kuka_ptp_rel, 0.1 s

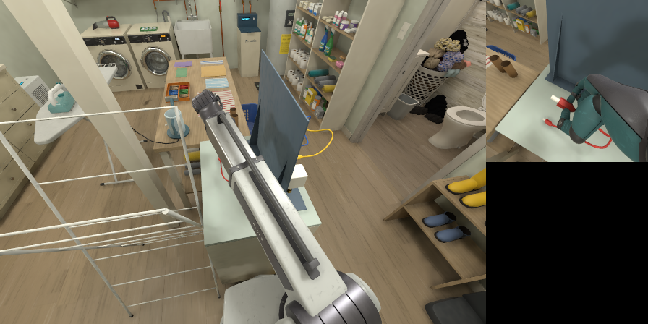R joints -28 102 162 -26 -89 113, 704 266 1132, 31 34 -89, 23 -93 -28, 0, tips 18 36 104, 20 61 103, 7 32 69, -8 28 63, -17 31 56. Torso joints 704. Base. Head 0 49. Camera 32 172 1682, 66 0 -75, 0 -100 0

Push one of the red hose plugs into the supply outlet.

PTP_REL {A1 0.46, A2 1.25, A3 -2.7, A4 2.40, A5 1.43, A6 -3.55}
SET_thumb({thumb_x 0.4, thumb_y 3.0, thumb_z -1.6})
SET_index({index_x 0.7, index_y -2.4, index_z -2.5})
